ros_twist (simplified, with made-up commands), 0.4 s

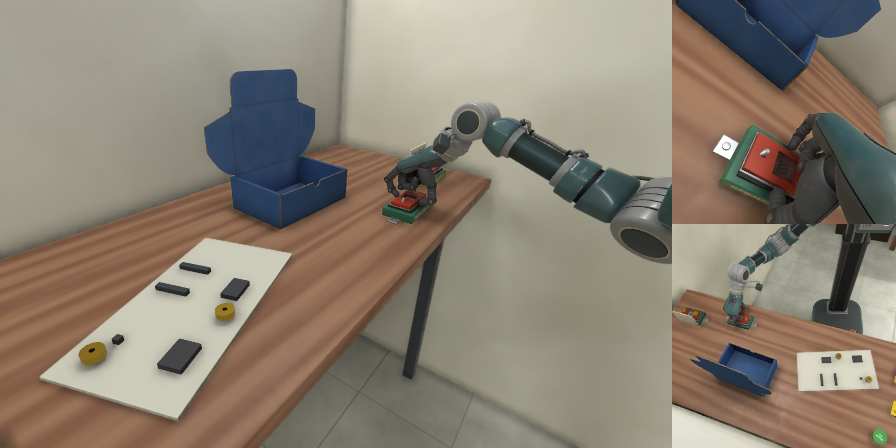R 432 -572 23, -1 -2 -100, 95 -32 0, 31, tips 15 15 108, 16 80 109, 6 44 67, -10 41 58, -22 41 54. Base. Camera 346 188 345, 28 -84 -46, -94 -34 5

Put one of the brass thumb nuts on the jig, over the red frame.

twist: {linear: {x: 0.002, y: -0.001, z: 0.068}, angular: {x: 0.00, y: 0.00, z: 0.00}}
gripper: {position: 0.032}
thumb: {thumb_x: 0.000, thumb_y: 0.000, thumb_z: 0.000}
index: {index_x: 0.000, index_y: 0.000, index_z: 0.000}
middle: {middle_x: 0.000, middle_y: 0.000, middle_z: 0.010}
ring: {ring_x: 0.000, ring_y: 0.000, ring_z: 0.010}
little: {little_x: 0.002, little_y: -0.002, little_z: 0.007}
cmd_vel: {linear: {x: 0.000, y: 0.000}, angular: {z: 0.000}}
